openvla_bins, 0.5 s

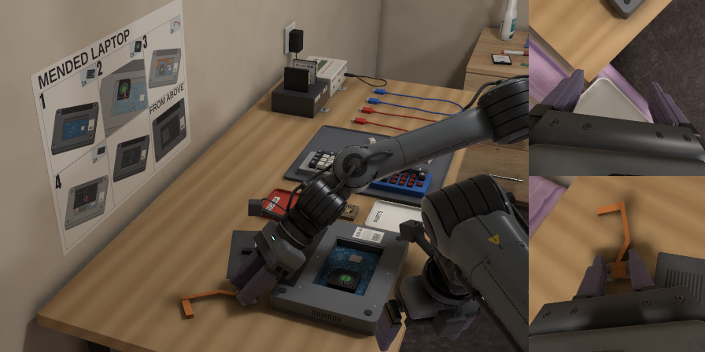R -38 198 1209, -66 73 17, -31 -47 83, 36. L 214 220 956, -11 64 76, 97 -9 22, 94. Camera 797, 0 -87 -50

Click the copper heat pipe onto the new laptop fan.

128 128 128 128 128 128 0 128 128 128 128 128 128 255
